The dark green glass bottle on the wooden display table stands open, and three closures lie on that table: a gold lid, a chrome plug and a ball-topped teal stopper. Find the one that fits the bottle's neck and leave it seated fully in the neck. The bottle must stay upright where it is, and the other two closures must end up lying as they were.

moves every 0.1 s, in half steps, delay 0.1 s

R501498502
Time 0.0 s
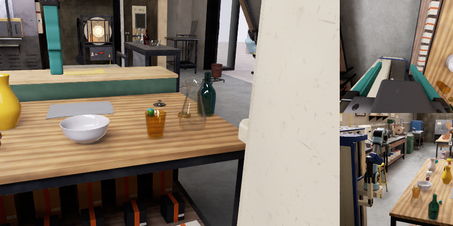C518 R453519367500600500466500594080e530453415

R502500514500502500500
R503500533500508500497
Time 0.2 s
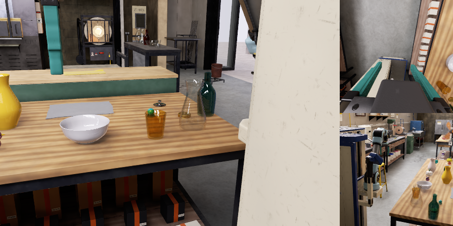C518 R453519367500600500466500594080e530453415

R506500556500512500500
R509502574500516500500
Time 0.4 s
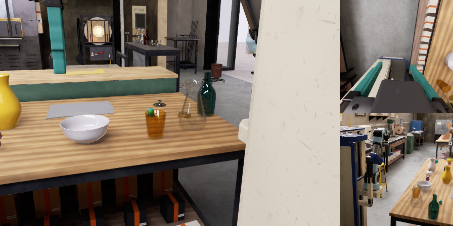C518 R454519372500600500470500595077e531452416

R510504591500520500500
R510504602500522500497
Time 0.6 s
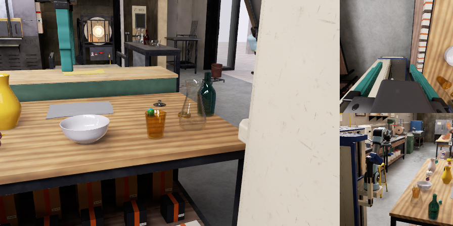C518 R455520380500600500476500597077e534450420

R511504608500522500500
R511504608500522500500
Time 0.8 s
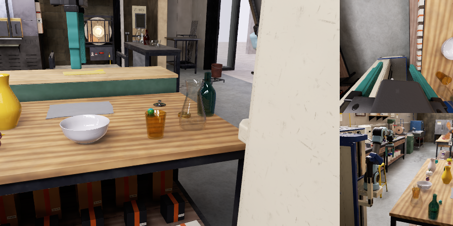C518 R456521391500600500484500599074e538447424

R511504608500524500500
R511506608502524499497
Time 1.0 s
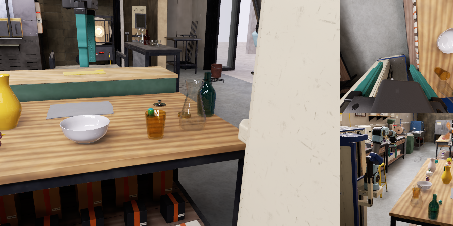C518 R457521400500600499490501600074e542446428

R511506608502524499500
R511504608500522500500
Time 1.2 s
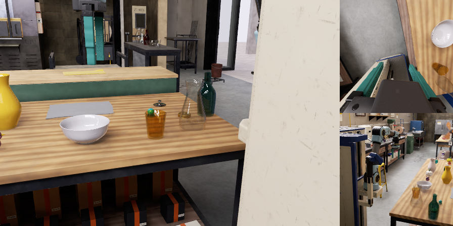C518 R458522415500600500502500600071e545444430

R513504608500522500500
R511506608502524499497
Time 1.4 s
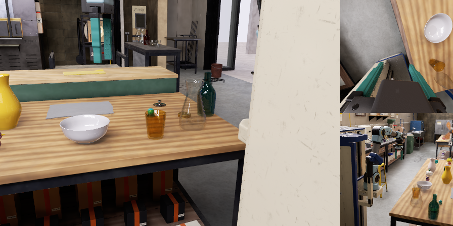C518 R460522426500600499510501599071e548444433

R511504608502524499500
R511504608500524500500
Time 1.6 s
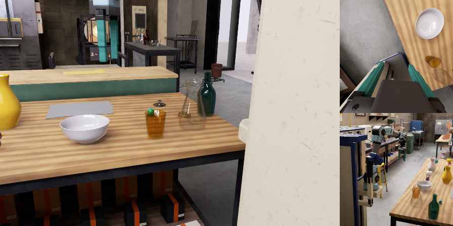C518 R461523438500600500519500598068e549443435

R511504608501524502500
R511506608503522501496
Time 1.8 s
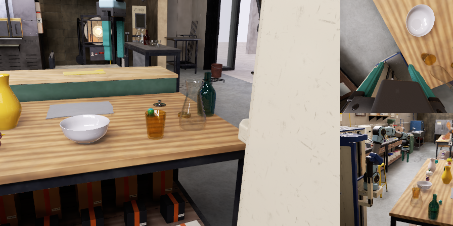C518 R462524446500600499526501597068e550443437

R511504608502522499500
R511506608500524500500
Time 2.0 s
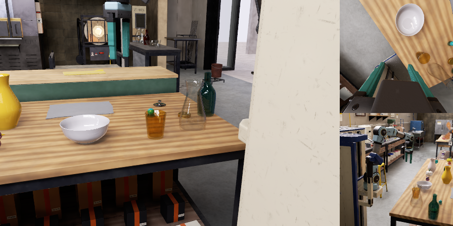C518 R463524458500600500534500594064e550443439

R511506608500524500500
R511506608502524499497
